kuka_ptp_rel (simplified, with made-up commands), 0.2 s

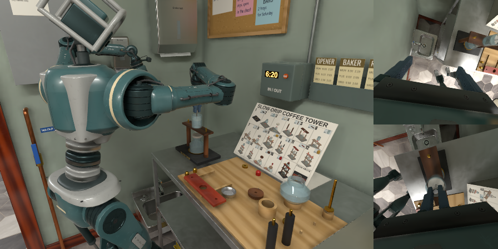R joints 87 27 -77 81 -94 94 -12, 538 -103 253, 5 10 -99, 91 -41 1, 12. L joints 136 46 -130 97 -60 66 -164, 511 226 348, 24 -19 -95, -40 -91 8, 110. Torso joints 441. Base. Camera -385 -722 566, 76 56 -33, 59 -81 -2

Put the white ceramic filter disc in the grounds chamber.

R: PTP_REL {A1 -0.48, A2 0.09, A3 -0.22, A4 0.22, A5 -0.32, A6 -0.49, A7 0.07}
R: GRIP(0.1)
